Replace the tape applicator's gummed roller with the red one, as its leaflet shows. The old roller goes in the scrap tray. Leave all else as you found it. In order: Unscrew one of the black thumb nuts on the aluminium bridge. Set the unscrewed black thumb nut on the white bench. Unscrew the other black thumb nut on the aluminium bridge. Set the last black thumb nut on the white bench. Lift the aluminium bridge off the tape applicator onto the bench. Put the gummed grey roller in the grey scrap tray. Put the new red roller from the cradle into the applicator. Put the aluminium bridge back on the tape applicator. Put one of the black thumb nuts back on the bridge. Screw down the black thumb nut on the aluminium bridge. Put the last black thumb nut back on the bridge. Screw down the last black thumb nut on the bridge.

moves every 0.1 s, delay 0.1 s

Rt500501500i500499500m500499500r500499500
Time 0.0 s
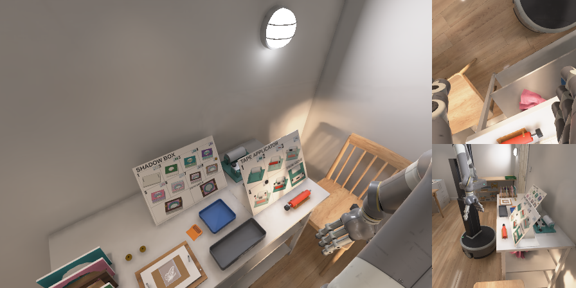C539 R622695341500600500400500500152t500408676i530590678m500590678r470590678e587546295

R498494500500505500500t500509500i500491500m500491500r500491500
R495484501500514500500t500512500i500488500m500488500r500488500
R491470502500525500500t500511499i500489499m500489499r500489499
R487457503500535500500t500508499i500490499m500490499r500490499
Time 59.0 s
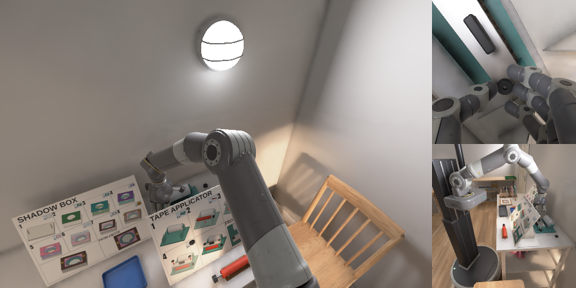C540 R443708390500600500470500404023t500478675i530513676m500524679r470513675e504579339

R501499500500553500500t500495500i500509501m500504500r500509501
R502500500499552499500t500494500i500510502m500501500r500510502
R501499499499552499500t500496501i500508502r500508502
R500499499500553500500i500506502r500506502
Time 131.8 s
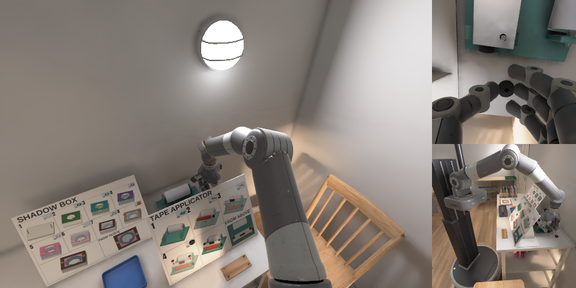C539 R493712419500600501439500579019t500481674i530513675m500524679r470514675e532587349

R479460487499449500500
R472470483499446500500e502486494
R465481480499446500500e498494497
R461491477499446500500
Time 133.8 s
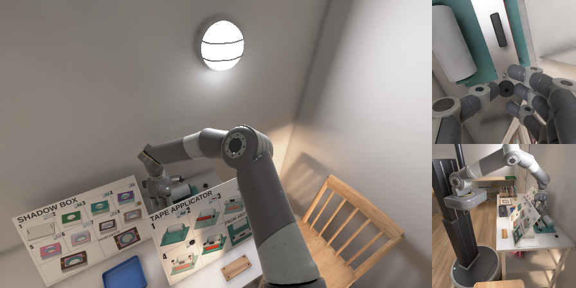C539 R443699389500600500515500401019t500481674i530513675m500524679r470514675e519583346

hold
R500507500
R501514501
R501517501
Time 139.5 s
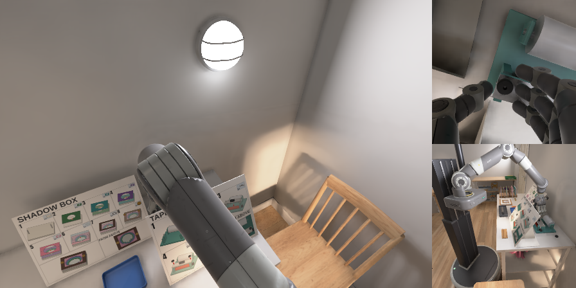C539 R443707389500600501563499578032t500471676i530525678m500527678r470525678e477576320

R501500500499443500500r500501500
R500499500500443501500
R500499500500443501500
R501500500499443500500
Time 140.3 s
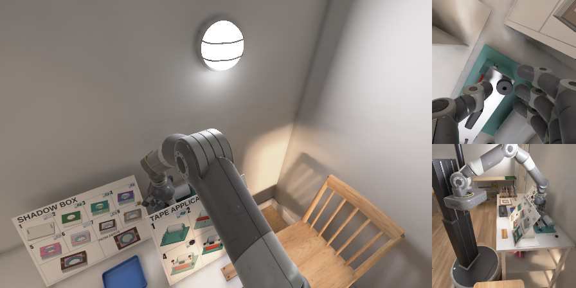C539 R444707389500600500412500547032t500471676i530526678m500526678r470526678e493575331

R500501501500446500500
R500502501500446500500
R500502500500446500500
R500502500499447500500
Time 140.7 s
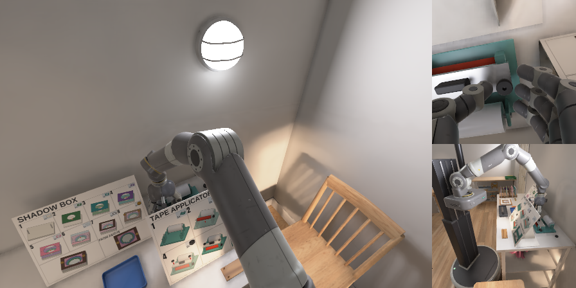C539 R444708389500600500406500465032t500471676i530526678m500526678r470526678e499577336

R500502500500448500500
R500502500500448500500
R500502499500456500500
R500500501500477500500e508505506
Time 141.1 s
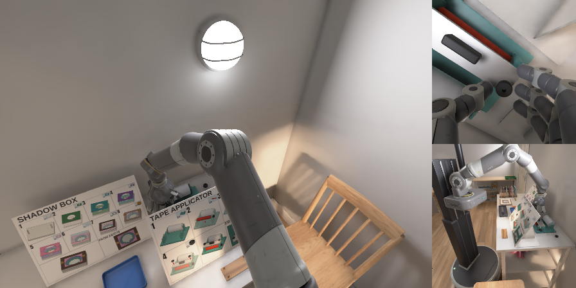C539 R444709389500600500460500409032t500471676i530526678m500526678r470526678e504580340

R500500501500494500500
hold
R500500499
hold
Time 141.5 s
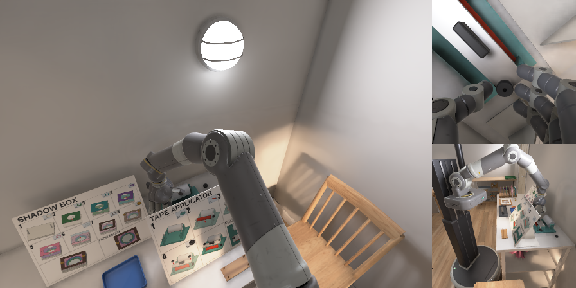C539 R443709390500600500471500404032t500471676i530526678m500526678r470526678e507581341

Rt500503500i500497500m500498500r500497500
Rt500506500i500494500m500490500r500495500
Rm500495500r500495500
Rt500506500i500494500m500495500r500495500
Rt500506500i500494500m500501500r500495500
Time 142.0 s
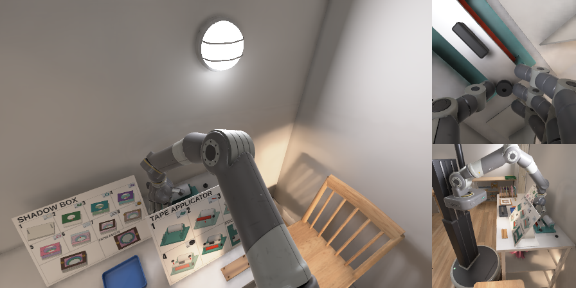C539 R443709389500600500471500404023t500475676i530522678m500522678r470523678e507581341

Rt500501500i500499500m500499500r500499500
Rt500505498i500499499m500496499r500499499
Rt500510496i500497498m500492497r500497498
R500500499500501500500t500514494i500494498m500490497r500494498
R500500499500518500500i500495498m500490497e489495493
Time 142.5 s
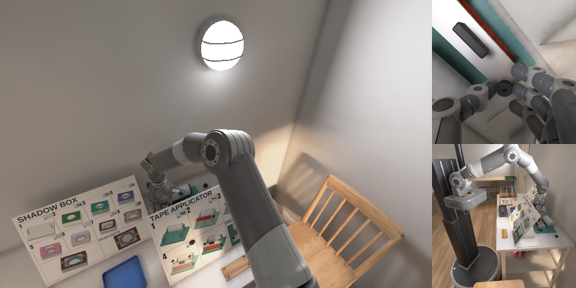C539 R443709390500600500471500404021t500478676i530518677m500522679r470519677e507581341

R500500499500540500500t500514495i500496499m500489497r500496499
R500500498500551500500t500513495
R500500498500553500500m500488497
R499500498500553500500
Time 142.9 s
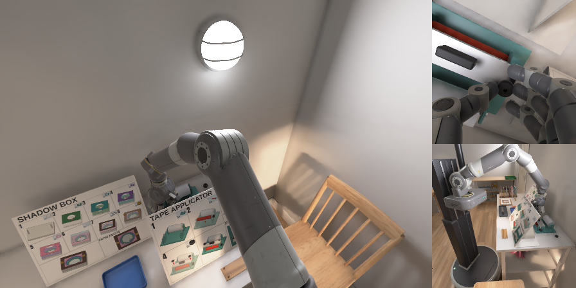C539 R444709390500600500429500430019t500480675i530512676m500522679r470513676e502579338

R499500498500555500500m500487496
R499500499500555500500
R499500499500555500500
R498500499500556499500e481497486
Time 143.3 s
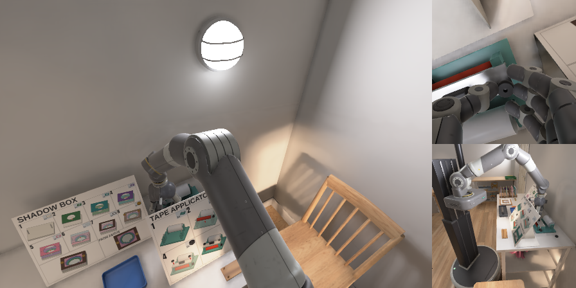C539 R444709389500600499400500505019t500480675i530512676m500523679r470513676e496577334

R498500499500556499500
R499500500500555500500
R499500500500556500500
R499500500500557500500
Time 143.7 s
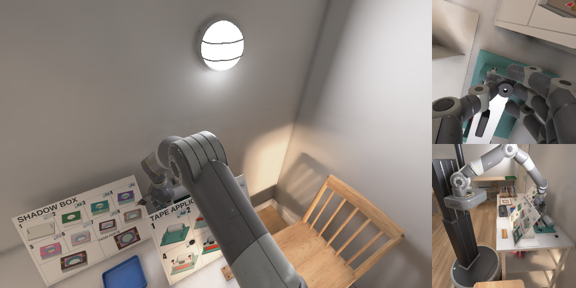C539 R444709389499600499448500585019t500480675i530512676m500523679r470513676e487576328

R499500500501557499500
R499500500500558499500
R499500501500558500500
R500500501500557500500
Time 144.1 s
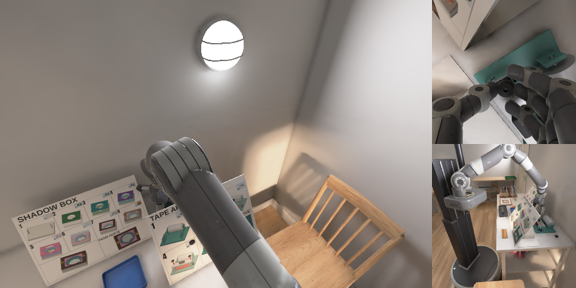C539 R443709389500600500523500597019t500480675i530512676m500523679r470513676e481576323

R500500501500557500500
R500500501500558500500
R501500501500558500500
R501500501500558499500
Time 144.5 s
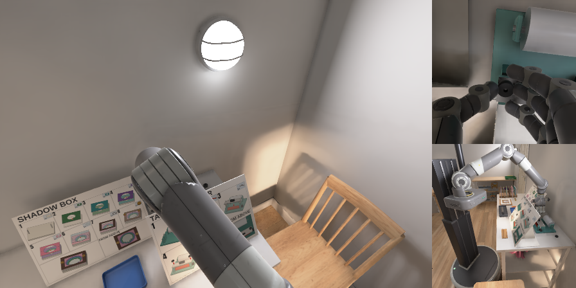C539 R443709389500600500594500533019t500480675i530512676m500523679r470513676e472579316

R501500500500557499500
R502500500501557500500
R502500500501558500500
R502500500500552500500
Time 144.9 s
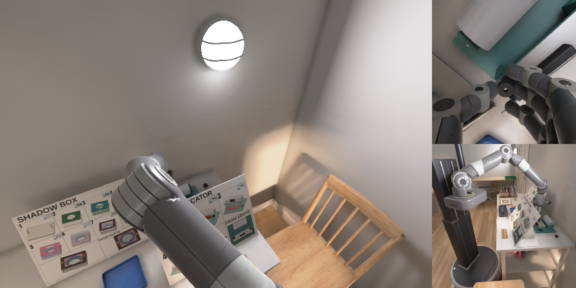C540 R443709389500600500590500457019t500480675i530512676m500523679r470513676e466583311

R501500499500530500500
R501500499500509500500
hold
hold
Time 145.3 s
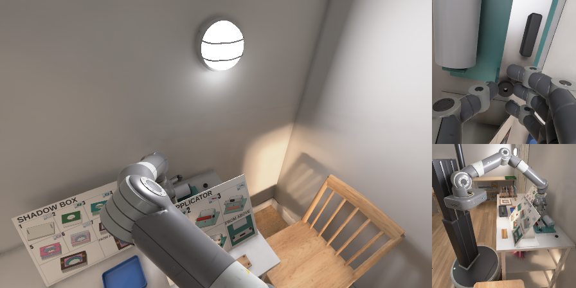C539 R443709390500600500559500419019t500480675i530512676m500523679r470513676e462586308

R501499499t500508497i500499500m500490497
R501498499500496500500t500502499i500499500m500497499
R501497498500475500500t500499500i500501500m500501500r500501500
R501496498500453500500t500498500i500503500m500503500r500503500
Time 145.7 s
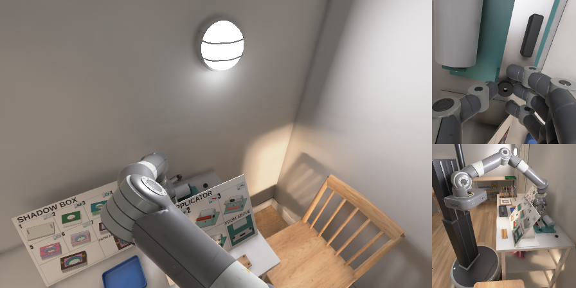C540 R443708389500600500565500424021t500479676i530511676m500523679r470513676e462586308

R501496499500443500500t500498500i500505500m500504500r500504500
R500497499500442500500t500497500i500507501m500505500r500506501
R499498499500442500500t500494500i500510502m500502500r500509502
R500499500499442500500t500495500i500509502r500508502
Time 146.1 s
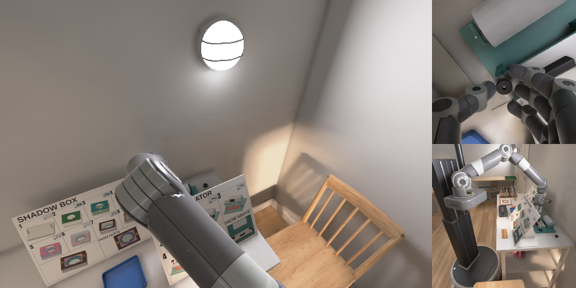C539 R443707389500600501599499511030t500475676i530518677m500528679r470519676e471579314

R500499500499443500500i500507501m500499499r500507501
R500500500500443501500i500504501
R500500500500443501500i500503500
R501500499499443500500
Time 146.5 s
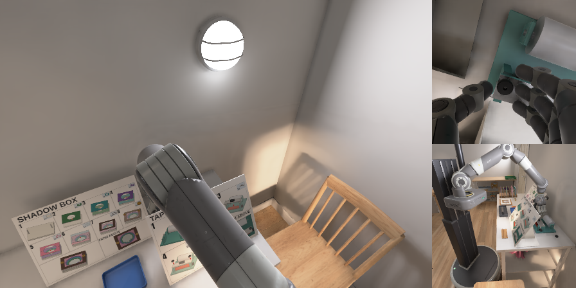C539 R443707389500600501563500578032t500471676i530525678m500526678r470526678e477576319

R501500500499443500500i500501500
R501499500500442500500
R501499500500442500500
R501500500500443500500e514500511
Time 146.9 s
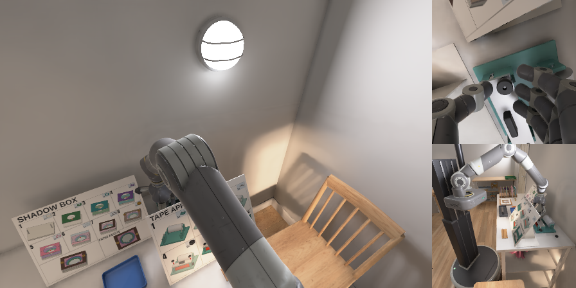C539 R443707389500600500468500595032t500471676i530526678m500526678r470526678e486574327

R500500500499444500500
R500500500499445500500
R501500501500445500500
R501500501500445500500
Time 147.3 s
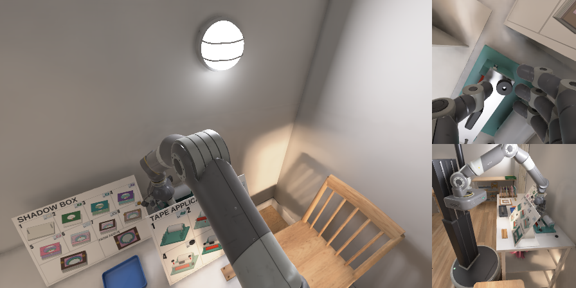C539 R444707389500600500412500547032t500471676i530526678m500526678r470526678e491575330

R500501500499446500500
R500502500499446500500
R500502501500446500500
R500502500500447500500
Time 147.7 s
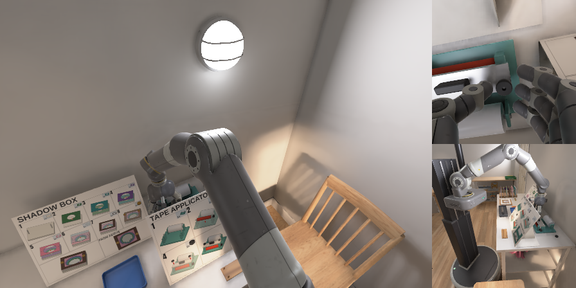C539 R444708389501600499406500465032t500471676i530526678m500526678r470526678e498577335

R500502500500448500500
R500502500500448501500
R500501500500456500500
R500500500500477500500
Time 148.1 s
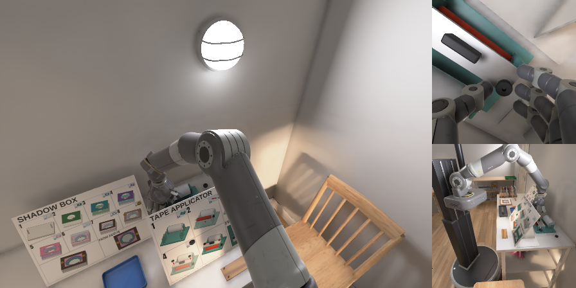C539 R443709389501600500466500406032t500471676i530526678m500526678r470526678e504580340

R499500500
R500500500500500500500
hold
Rt500505500i500494500m500494500r500495500
Ri500490500m500490500r500490500
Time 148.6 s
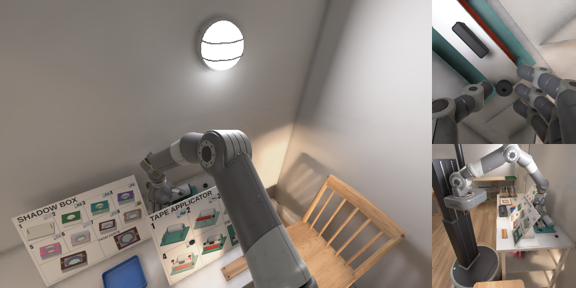C539 R443709389500600500471500404032t500471676i530526678m500526678r470526678e505580340

Rt500505500i500495500m500495500
Rt500505500i500495500m500499500r500496500
Rt500501500i500500501m500499499r500501500
Rt500504499i500498500m500496499r500500499
Rt500509496i500496498m500492498r500497499
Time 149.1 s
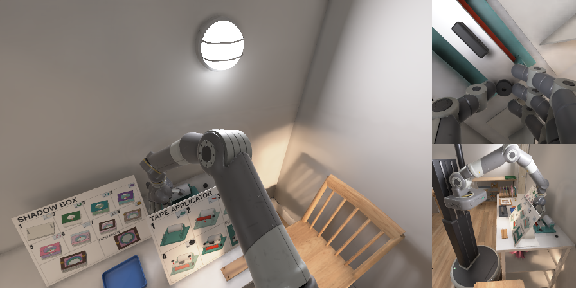C539 R443708389500600500471500404022t500476676i530519679m500522678r470519677e505580340

Rt500514495i500493497m500490497r500494498
R500500500500508500500t500513495
R500500499500529500500i500496499m500489497r500496499
R500500499500546500500m500488497r500497500
R500500498500552500500i500498500r500498500
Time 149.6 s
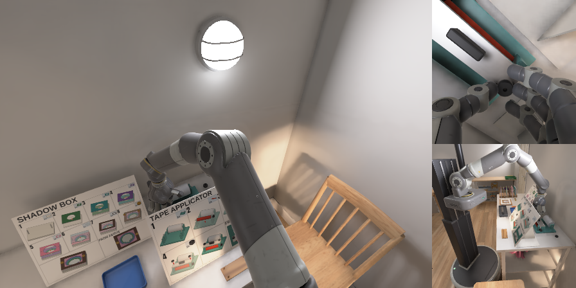C540 R443709390500600500452500412020t500479675i530512676m500522678r470513676e503579339

R500500498500553500500t500512496
R500500499500553500500r500499500
R500500498500554500500i500499500m500487496
R499500498500555500500
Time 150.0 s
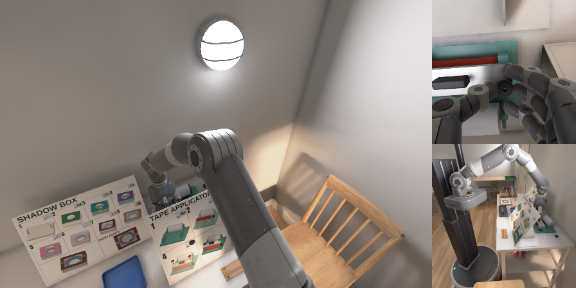C539 R444709390500600500403500474019t500479675i530511676m500522679r470511676e498577336

R499500499500555500500
R499500499500555500500
R499500499500555500500
R499500499500556500500
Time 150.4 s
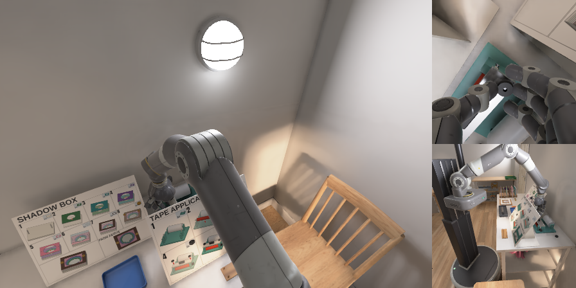C539 R444709389500600500423500564019t500479675i530510676m500522679r470511676e490575330

R499500500500557500500
R499500500500557499500i500499500m500485496r500499500e479502485
R499500500500557499500
R499500500500558500500
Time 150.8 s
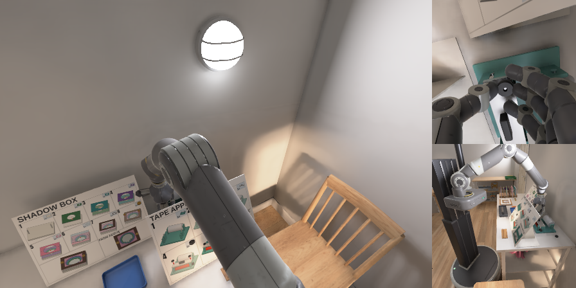C539 R443709389500600500489500599019t500480675i530510676m500522679r470511676e484576326

R499500500500558500500
R500501501500557500500
R500501501501557500500
R500500501501558500500
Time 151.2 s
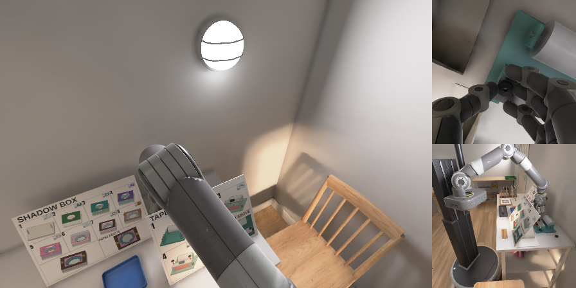C539 R443709389500600500578500562019t500480675i530509676m500522679r470510676e474578318

R500501501500558500500
R501501501500557500500
R501500500500557500500
R501501500500558500500
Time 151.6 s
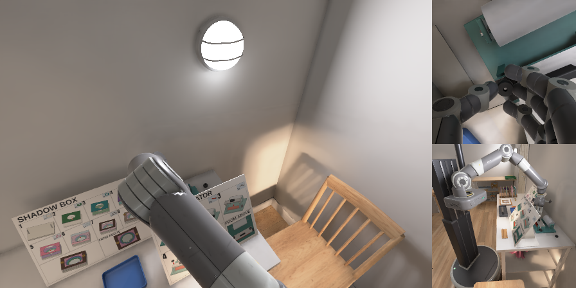C539 R443709389500600501598500478019t500480675i530509676m500522679r470510676e467582312

R501501500500557500500t500511496
R501501500500542500500
R501500500500518500500
R501500500500504500500t500510497
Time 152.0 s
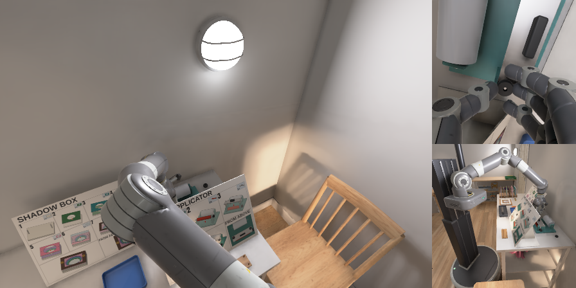C539 R443709390500600500562500421019t500479675i530509676m500522679r470510676e462586308

hold
Ri500501500m500486495
Rt500505498m500493498
R501499500t500500499i500501500m500501500
R501498499500484500500t500498500i500501500m500502500r500502500
